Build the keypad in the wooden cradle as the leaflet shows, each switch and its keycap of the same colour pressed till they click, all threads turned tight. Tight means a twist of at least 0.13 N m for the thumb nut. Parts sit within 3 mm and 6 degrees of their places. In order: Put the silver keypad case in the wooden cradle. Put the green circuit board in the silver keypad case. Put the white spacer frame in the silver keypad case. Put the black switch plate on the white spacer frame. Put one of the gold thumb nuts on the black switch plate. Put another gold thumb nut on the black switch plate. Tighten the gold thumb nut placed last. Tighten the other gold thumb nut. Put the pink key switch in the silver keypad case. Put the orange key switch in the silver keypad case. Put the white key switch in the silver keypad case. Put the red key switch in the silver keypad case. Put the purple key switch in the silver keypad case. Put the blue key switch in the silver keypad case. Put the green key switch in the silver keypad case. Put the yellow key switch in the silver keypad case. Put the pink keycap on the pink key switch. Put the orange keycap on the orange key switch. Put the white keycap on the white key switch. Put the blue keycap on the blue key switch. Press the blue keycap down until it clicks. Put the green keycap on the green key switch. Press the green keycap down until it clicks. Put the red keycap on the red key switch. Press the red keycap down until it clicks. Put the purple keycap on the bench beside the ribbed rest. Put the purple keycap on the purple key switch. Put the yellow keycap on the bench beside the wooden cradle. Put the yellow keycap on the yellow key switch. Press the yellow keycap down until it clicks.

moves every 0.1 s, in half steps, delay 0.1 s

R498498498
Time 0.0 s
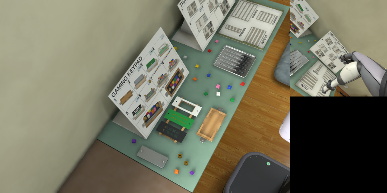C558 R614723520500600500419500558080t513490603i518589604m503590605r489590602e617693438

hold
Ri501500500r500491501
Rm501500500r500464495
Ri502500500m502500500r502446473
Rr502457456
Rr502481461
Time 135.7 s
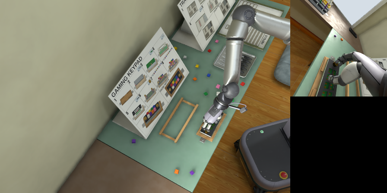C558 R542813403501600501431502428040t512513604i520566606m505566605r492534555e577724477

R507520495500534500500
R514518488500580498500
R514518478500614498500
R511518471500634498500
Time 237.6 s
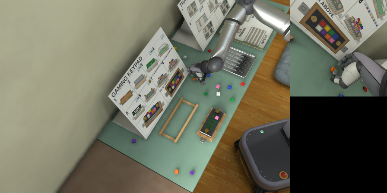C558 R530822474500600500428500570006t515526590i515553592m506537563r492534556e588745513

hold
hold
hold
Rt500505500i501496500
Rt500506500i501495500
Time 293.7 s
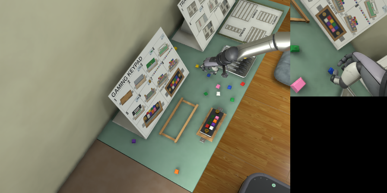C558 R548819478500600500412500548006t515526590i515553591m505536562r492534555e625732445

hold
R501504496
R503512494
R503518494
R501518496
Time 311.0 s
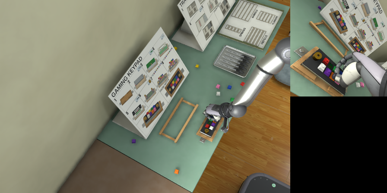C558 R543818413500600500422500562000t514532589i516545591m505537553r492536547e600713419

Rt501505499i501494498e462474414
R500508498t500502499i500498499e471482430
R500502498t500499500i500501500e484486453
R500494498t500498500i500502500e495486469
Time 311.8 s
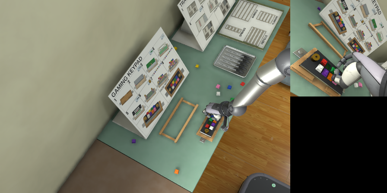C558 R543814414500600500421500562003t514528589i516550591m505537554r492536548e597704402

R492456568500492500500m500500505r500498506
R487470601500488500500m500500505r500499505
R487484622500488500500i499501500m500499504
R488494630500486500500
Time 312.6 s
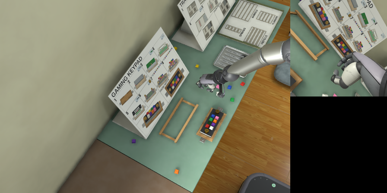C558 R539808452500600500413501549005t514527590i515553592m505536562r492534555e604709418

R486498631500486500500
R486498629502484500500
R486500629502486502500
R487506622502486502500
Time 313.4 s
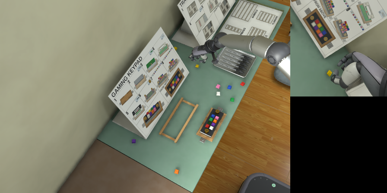C558 R535814492501600499407501535006t514527590i515553592m505537563r492534555e601739435

R499536508
R500520500
hold
hold
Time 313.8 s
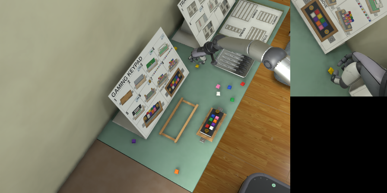C558 R535819494500600500407500536006t514527590i515553592m505537563r492534555e600744436

hold
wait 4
R501504496
R501510494
R501516494
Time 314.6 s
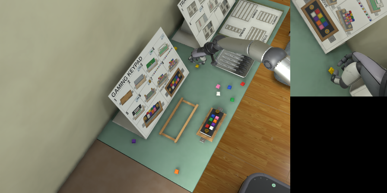C558 R535820493500600500407500535006t514527590i515553592m505537563r492534555e600745436

R501516496
R500512498
R500508498
hold
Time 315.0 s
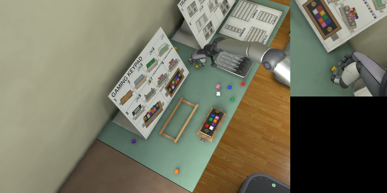C558 R535823493500600500407500535006t514527590i515553592m505537563r492534555e600746436

hold
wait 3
Rt501504501i501495500
hold
Ri501494499
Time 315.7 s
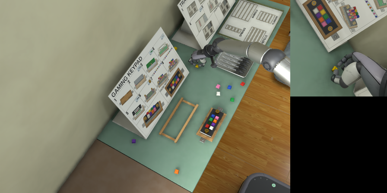C558 R535823493500600500407500536001t515529591i515550592m505537563r492534555e600747436

Rt500503500i500494500
Rt500503500
Ri501496500
Rt500504499
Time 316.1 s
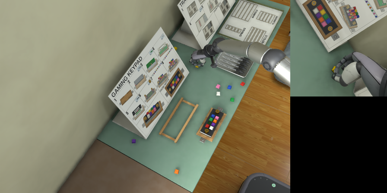C558 R535823493500600500407500536000t515532591i516544592m505537563r492534555e600747436

Rt500501498i500498498
Rt500503497i500496497m500500498r500500499
Rt501505496i501493496m500500497r500500497
Ri501494497
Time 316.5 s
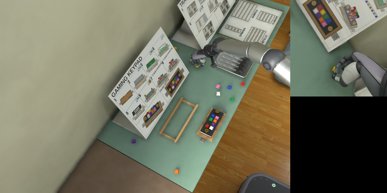C558 R535823493500600500407500536000t514531590i516544592m506537561r492534554e600747436

Rt501506497m500500497
Rr500500498
Rm500500497r500500498
Rr500500498
hold
R502488498m500500498r500500498
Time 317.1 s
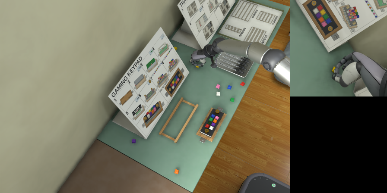C558 R535823493500600500407500536000t515531590i516544592m506537557r492534551e600747436

R502468498
R503444484500502500500e498442487
R502422462500504500500m500500498r500501498
R504424428500506500500
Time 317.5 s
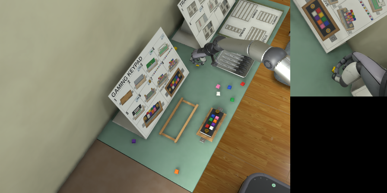C558 R535817492500600500407500536000t514531590i516544592m506537555r492534549e600738434

R508444396500508500500
R512472372500510500500
R512490362500510500500m500501499r500501500
R512498358500508498500
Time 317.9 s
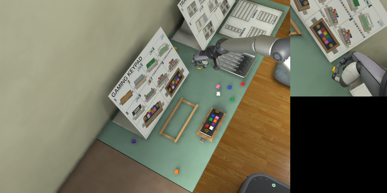C558 R536808474499600500409499541000t514531590i516544592m506537554r492535547e603718426

R512500358498508498500
R512500358498508498500
R512498360500510498500
R512498360500510500500
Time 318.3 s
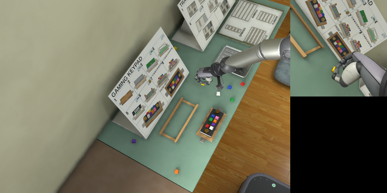C558 R538808453500600500411500545000t515531590i516544592m506538553r492535547e604710420

R510498360500510500500
R511500364498508500500e488472441
R510502368500508498500e482478438
R510510384e481488448
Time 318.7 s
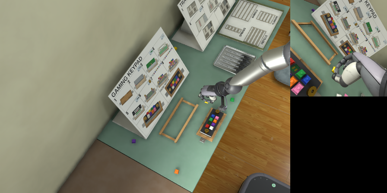C558 R540808426500600500414500551000t515531590i516544592m506538553r492535547e602703407

R508520406500504500500e478502464
R505528436e478512486
R502530464498500500500e481520505
R501524484e486516512
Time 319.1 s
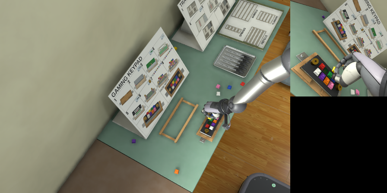C558 R541812410500600500415500553000t515531590i516544592m506538553r492535547e598704403

hold
hold
hold
hold
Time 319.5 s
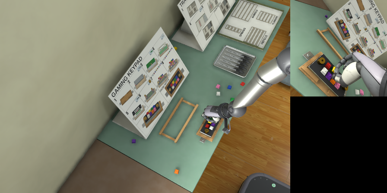C558 R541814409500600500415500553000t515531590i516544592m506538553r492535547e597705404

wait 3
R498502500500512500500
R496504499500522500500
R496508499500520500500
R498508498
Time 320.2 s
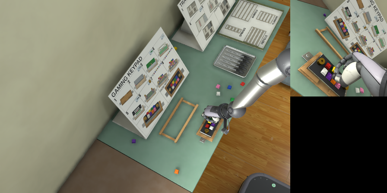C558 R540815409500600500419500559000t515531590i516544592m506538553r492535547e595706401

R500508498
R500506500
R500506500
hold
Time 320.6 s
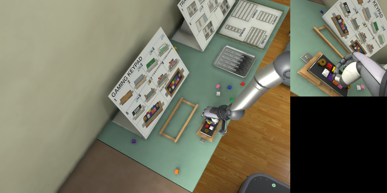C558 R540817409500600500421500561000t515531590i516544592m506538553r492535547e594707401

hold
R500500498
hold
hold
R500504498
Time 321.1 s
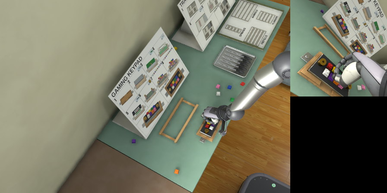C558 R540817409500600500421500561000t515531590i516544592m506538553r492535547e594707401

R502508498
R502510498
R500510498
R500514498
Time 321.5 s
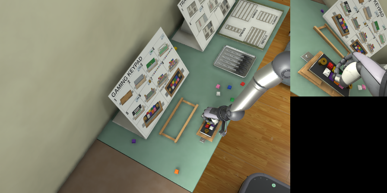C558 R540818409500600500421500561000t514531590i516544592m506538553r492535547e593708402

R500516500
R500516500
hold
hold
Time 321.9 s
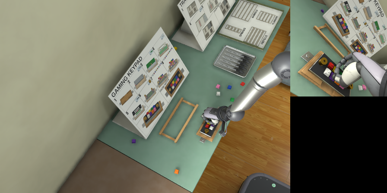C558 R540818409500600500421500561000t514531589i516544591m506538553r492535547e593709403

R502508498t502504499i501496498
R502500498t500502500i500498500
R500492498t500499500i500501500
R500480498t500498500i500502500
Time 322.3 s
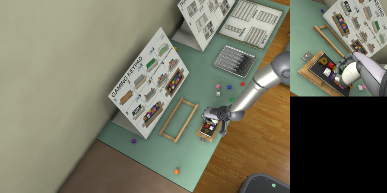C558 R540818409500600500421500561000t514531590i516544592m506538553r492535547e593709402

R500470498t500496500i500504500
R502464498t500495500i499508500m500499503r500499503
R500462498t500497501m500500505r500499504
R500462500m500500505r500499505
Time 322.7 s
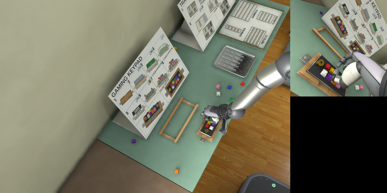C558 R540813409500600500421500561005t514527590i515551591m506537555r492535550e596704399

R500468498m499500505r500499505
R500476498m499499504
R500486500m500499504
R500494500r500500501
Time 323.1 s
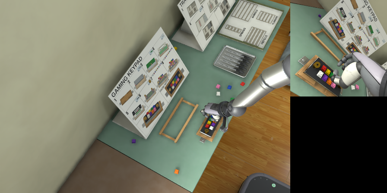C558 R540808409500600500421500561006t514526590i515553591m505537561r492534555e598701395

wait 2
Rt500499501i499501502
Rt500494507i498509509
Rt500481513i497522513
Rt501472512i499530510
